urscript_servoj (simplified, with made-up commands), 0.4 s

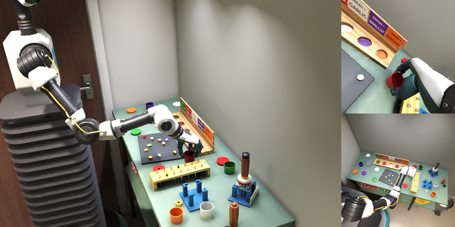R joints 25 21 78 26 -67 -10, 568 -372 57, 0 0 -100, 100 9 0, 41, tips 15 18 124, 24 74 126, 6 73 125, -10 42 56, -22 42 51. Torso joints 443. Base. Camera 230 -1522 873, 20 87 -46, 97 -25 -6
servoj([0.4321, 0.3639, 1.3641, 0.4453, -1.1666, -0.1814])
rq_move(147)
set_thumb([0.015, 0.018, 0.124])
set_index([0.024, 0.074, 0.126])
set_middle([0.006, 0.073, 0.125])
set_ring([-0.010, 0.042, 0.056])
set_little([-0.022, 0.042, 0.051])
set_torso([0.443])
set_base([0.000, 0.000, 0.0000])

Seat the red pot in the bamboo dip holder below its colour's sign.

servoj([0.1978, 0.3776, 1.7337, 0.2288, -1.2884, 0.2505])
rq_move(188)
set_thumb([0.016, 0.035, 0.121])
set_index([0.023, 0.064, 0.124])
set_middle([0.006, 0.066, 0.123])
set_ring([-0.010, 0.043, 0.056])
set_little([-0.021, 0.042, 0.051])
